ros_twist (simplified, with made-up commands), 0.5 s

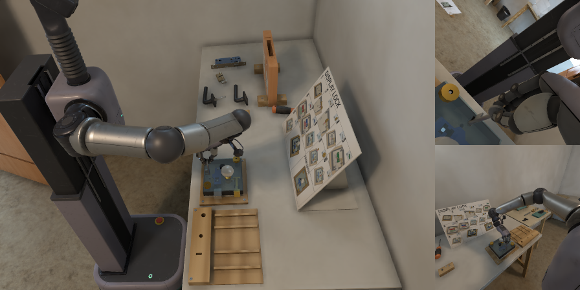R 396 -60 913, -12 3 -99, -99 -2 12, 0, tips 13 33 104, 20 44 105, 6 44 105, -8 36 47. Base. Camera 525 -853 1778, -8 71 -70, 100 2 -9

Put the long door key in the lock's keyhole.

twist: {linear: {x: -0.001, y: 0.000, z: -0.007}, angular: {x: 0.00, y: 0.00, z: 0.00}}
gripper: {position: 0.000}
thumb: {thumb_x: 0.000, thumb_y: 0.000, thumb_z: 0.000}
index: {index_x: 0.000, index_y: 0.000, index_z: 0.000}
middle: {middle_x: 0.000, middle_y: 0.000, middle_z: 0.000}
ring: {ring_x: 0.000, ring_y: 0.000, ring_z: 0.000}
cmd_vel: {linear: {x: 0.000, y: 0.000}, angular: {z: 0.000}}
